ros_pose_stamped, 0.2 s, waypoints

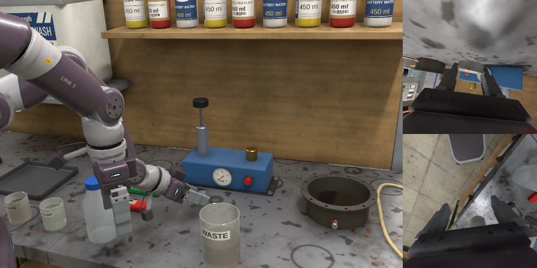R 349 -26 191, 0 0 -100, 0 100 0, 94. L 600 166 61, 80 11 -60, -14 99 -1, 53. Camera 234 -719 619, 37 85 -37, 91 -42 -5
right_pose: {position: {x: 0.3493, y: -0.0264, z: 0.1910}, orientation: {x: 0.000, y: -1.000, z: 0.000, w: 0.001}}
right_gripper: {position: 0.0940}
left_pose: {position: {x: 0.5998, y: 0.1660, z: 0.0610}, orientation: {x: -0.062, y: 0.891, z: 0.028, w: 0.448}}
left_gripper: {position: 0.0529}

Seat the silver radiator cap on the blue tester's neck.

right_pose: {position: {x: 0.3492, y: -0.0260, z: 0.1910}, orientation: {x: 0.000, y: -1.000, z: 0.000, w: 0.000}}
left_pose: {position: {x: 0.6246, y: 0.1747, z: 0.1003}, orientation: {x: -0.013, y: 0.906, z: 0.000, w: 0.424}}
left_gripper: {position: 0.0398}
